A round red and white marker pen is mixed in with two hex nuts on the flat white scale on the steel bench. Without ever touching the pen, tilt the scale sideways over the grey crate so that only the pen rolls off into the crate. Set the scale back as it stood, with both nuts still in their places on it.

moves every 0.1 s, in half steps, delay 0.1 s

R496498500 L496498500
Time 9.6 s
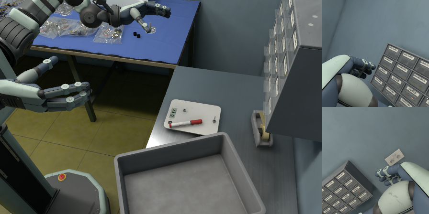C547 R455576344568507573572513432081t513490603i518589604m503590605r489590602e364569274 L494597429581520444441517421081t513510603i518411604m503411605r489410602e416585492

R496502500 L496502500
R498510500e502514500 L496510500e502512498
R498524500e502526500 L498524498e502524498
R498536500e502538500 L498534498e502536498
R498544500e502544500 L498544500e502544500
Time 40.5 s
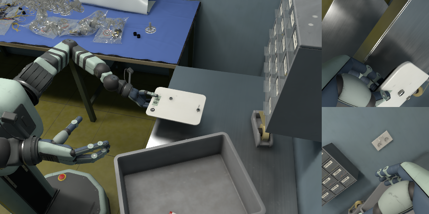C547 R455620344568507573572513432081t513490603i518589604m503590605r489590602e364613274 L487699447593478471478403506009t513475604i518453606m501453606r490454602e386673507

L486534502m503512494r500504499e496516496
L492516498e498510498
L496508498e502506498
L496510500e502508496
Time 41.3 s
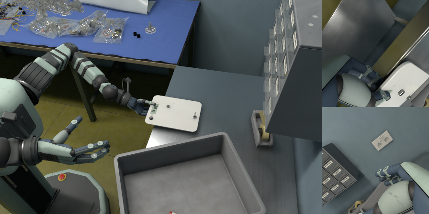C547 R455620344568507573572513432081t513490603i518589604m503590605r489590602e364613274 L485712448594479474479402505009t513475604i518453606m504453606r489453602e385676506

L498498498503500520500
L498496498503500520500
L498496500503500518500t502469485m500513493r501505498
L498496500504500514500
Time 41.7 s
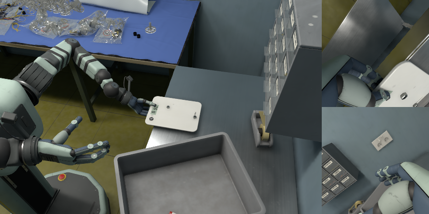C547 R455620344568507573572513432081t513490603i518589604m503590605r489590602e364613274 L484712448596492474492400502008t512474604i518454606m504453606r489453603e389670507

hold
Lt504469485i498520490m504511494r501506497
hold
hold
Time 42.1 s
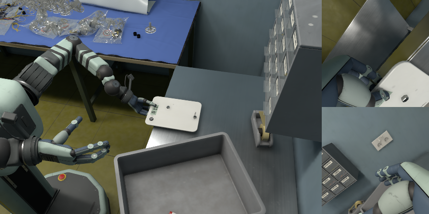C547 R455620344568507573572513432081t513490603i518589604m503590605r489590602e364613274 L484712448596498474498400500008t511474604i518454606m500453606r489453603e392668507

L498498500502500504500t502479492i498513494m501508496r500504499
L498494500t500495499i499503499m500502499r500501500
L500492498t499500500i500499500m499500500r500499500
L498492498t500501500m499500500
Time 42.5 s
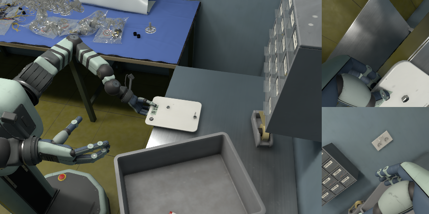C547 R455620344568507573572513432081t513490603i518589604m503590605r489590602e364613274 L484712448596500474500400499009t512474604i517453606m502452606r489452603e393667507

L498492500t500501500m499500500r500499499
L494492500i500500499m499499499
L492494502t500504500i500497500m499497499r500497500
L490496502t500506500i500492499m500490499r500491499
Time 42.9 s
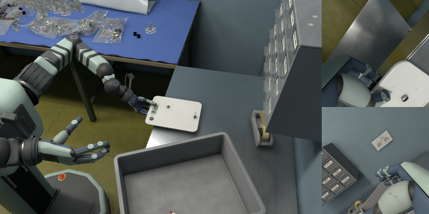C547 R455620344568507573572513432081t513490603i518589604m503590605r489590602e364613274 L484711448596501474500400499013t512476604i518450606m501450607r489450603e392667507

L486496502t501508500i499488498m501488498
L480496503500500502500t501509500i499486497m503486497r501488498
L468498505500498506500t501510500i499487499m503489499r501487500
L460496505502496508500t500511500i500490501m502491501r501488500
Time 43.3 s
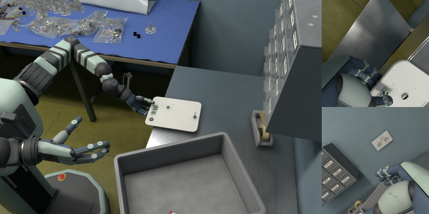C547 R455620344568507573572513432081t513490603i518589604m503590605r489590602e364613274 L482711449596501474501400499032t512483604i518439604m502438604r489441602e389670507

L464488503504498514500t500511500i500492501m500492501r500490501
L474478495505498520500t500509500i500493501m500493501r500492500
L490470488507500526500t500505500
L503466482507500530500t500501500i500498500
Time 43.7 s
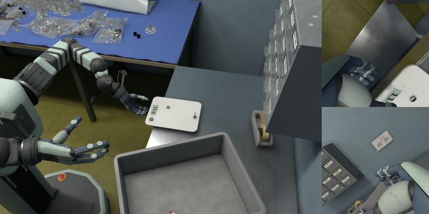C547 R455620344568507573572513432081t513490603i518589604m503590605r489590602e364613274 L475709449596511475511401497057t512496604i517427605m503427605r490427602e389668507

L509464480509498534500r500499500
L507464480509498532500
L504470486507498524500
L502482492504500516500
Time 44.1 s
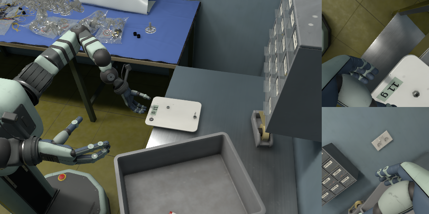C547 R455620344568507573572513432081t513490603i518589604m503590605r489590602e364613274 L476703446591534477533406491060t512497604i517425605m503425605r490424602e407651502

L504490496
L506496496
L512500496
L520500495
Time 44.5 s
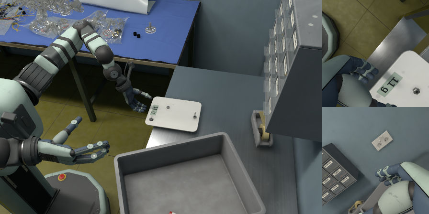C547 R455620344568507573572513432081t513490603i518589604m503590605r489590602e364613274 L477701445589541478540409490060t512497604i517425605m503425605r490424602e411646500

L532498491
L542498487
L555498484500502498500
L563500482
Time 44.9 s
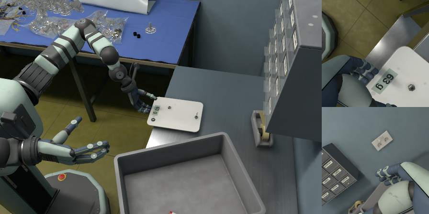C547 R455620344568507573572513432081t513490603i518589604m503590605r489590602e364613274 L483701443588541478540409490060t512497604i517425605m503423605r490424602e415642497

L563500482500502500500
L557498484500502500500
L540498489500502498500m500501500
L526498493500502498500
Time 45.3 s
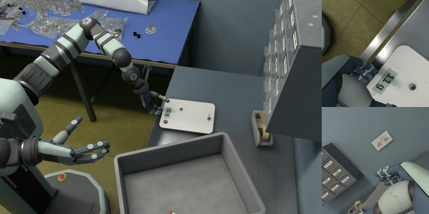C547 R455620344568507573572513432081t513490603i518589604m503590605r489590602e364613274 L496701440588542477540409489060t512497604i517425605m503424605r490424602e423638489

L512498496
hold
Lm500502500
hold
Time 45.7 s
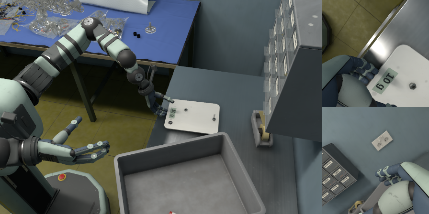C547 R455620344568507573572513432081t513490603i518589604m503590605r489590602e364613274 L499701439588541476540409488060t512497604i517424605m503424605r490424602e425637487

hold
L500498500
L502498500i501500501
L502498498
L502498498m500503500
hold
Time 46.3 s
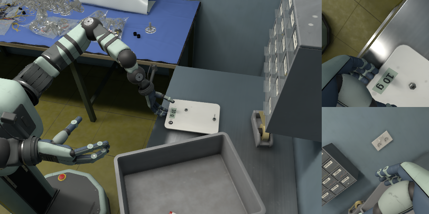C547 R455620344568507573572513432081t513490603i518589604m503590605r489590602e364613274 L500701439588541476540409489060t512497604i518424606m503424605r490424602e425637487

hold
L494500500
L486498504i500500499
L472488511i499500499m500500501
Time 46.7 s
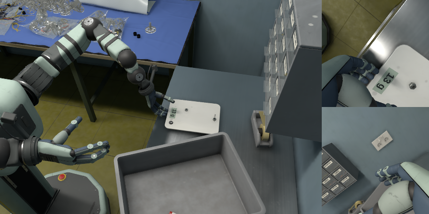C547 R455620344568507573572513432081t513490603i518589604m503590605r489590602e364613274 L500701439588541476539409489060t512497604i518424606m503425605r490424602e425637487

L461474519m500499500
L457450527m500498500
L457430535
L459420537
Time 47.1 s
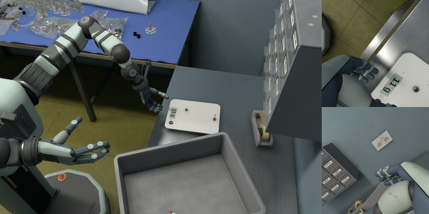C547 R455620344568507573572513432081t513490603i518589604m503590605r489590602e364613274 L493696442588541476539409489060t512497604i517424605m503425605r490424602e419638493

L463422535
L473438527
L481460517
L490480508
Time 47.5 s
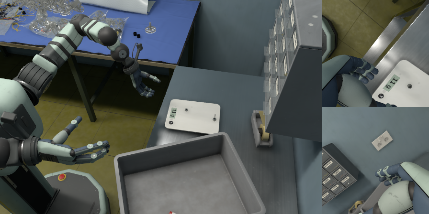C547 R455620344568507573572513432081t513490603i518589604m503590605r489590602e364613274 L486681450588540476539409489060t512497604i517424605m503424605r490424602e411638498

hold
hold
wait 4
L500500498
hold
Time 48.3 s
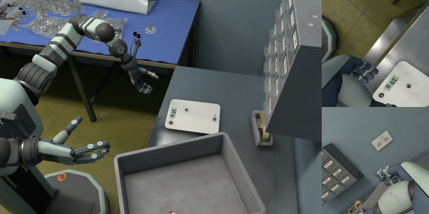C547 R455620344568507573572513432081t513490603i518589604m503590605r489590602e364613274 L485679451588541476539409489060t512497604i517424605m503424605r490424602e411638498

hold
hold
hold
hold
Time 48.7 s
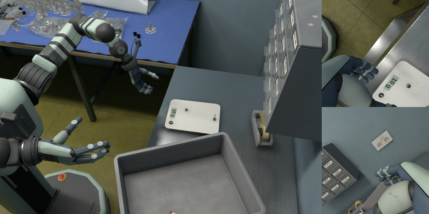C547 R455620344568507573572513432081t513490603i518589604m503590605r489590602e364613274 L485679450588541476539409488060t512497604i517424605m503424605r490424602e411638498

hold
hold
hold
hold
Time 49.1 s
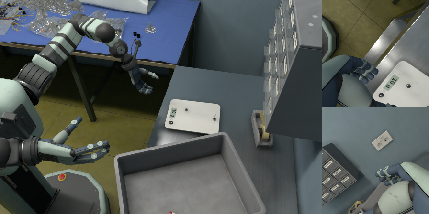C547 R455620344568507573572513432081t513490603i518589604m503590605r489590602e364613274 L485679450588541476539409489060t512497604i517424605m503424605r490424602e411638498

hold
hold
hold
hold
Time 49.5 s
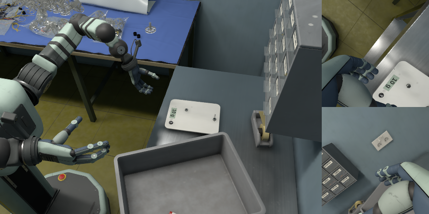C547 R455620344568507573572513432081t513490603i518589604m503590605r489590602e364613274 L485679450588541476539409489060t512497604i517424605m503424605r490424602e411638498

done
